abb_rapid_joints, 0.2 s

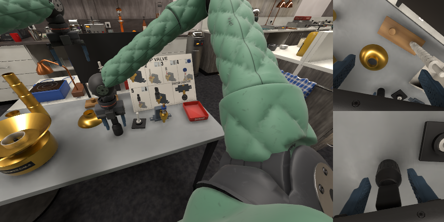R joints -50 144 45 128 106 -57 96, 596 -139 53, 0 0 -100, -36 -93 0, 64. L joints 107 8 -91 64 104 -98 57, 901 -111 281, 0 0 -100, 0 -100 0, 110. Torso joints 465. Camera 129 -57 475, 59 -50 -63, -64 -77 1
T_ROB_R: MoveAbsJ [-49.6,144.4,44.5,127.7,106.5,-57.1,95.5], vmax, fine, tool0;
T_ROB_R: g_MoveTo 64.0;
T_ROB_L: MoveAbsJ [107.3,8.0,-91.2,63.6,104.4,-98.3,56.5], vmax, fine, tool0;
T_ROB_L: g_MoveTo 110.0;
Set_torso [465.0];

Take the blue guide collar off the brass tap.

T_ROB_R: MoveAbsJ [-48.5,142.5,47.6,127.5,108.8,-60.9,94.4], vmax, fine, tool0;
T_ROB_L: MoveAbsJ [107.3,8.1,-91.2,63.7,104.4,-98.3,56.6], vmax, fine, tool0;
